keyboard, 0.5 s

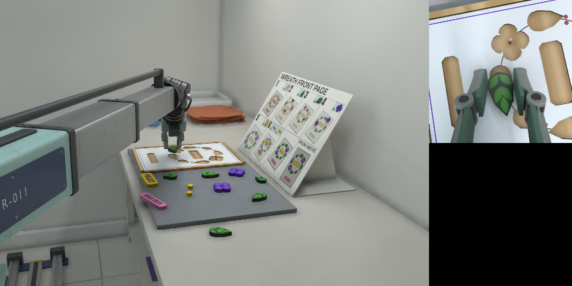R -123 413 1323, -9 82 57, 99 0 14, 28. Base. Camera 476, 1 30 96, 100 -2 0

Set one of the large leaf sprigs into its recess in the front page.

> f9 w3 x2
